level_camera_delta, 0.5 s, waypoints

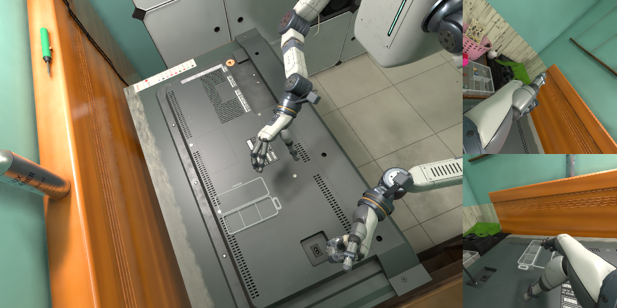R 26 739 301, 11 66 -74, -91 -23 -33, 96, tips 15 -12 123, 21 106 124, 4 106 125, -13 107 122, -28 104 102. L 86 614 62, -99 3 -11, -11 -3 99, 0, tips 66 -95 80, 22 -44 71, 5 -44 71, -11 -41 69, -29 -44 71. Camera 917, -13 90 41, 99 15 0

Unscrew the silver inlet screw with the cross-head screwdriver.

R500500500 L501502494500490500500t498499500i499499497m500499496r500500497l500500499
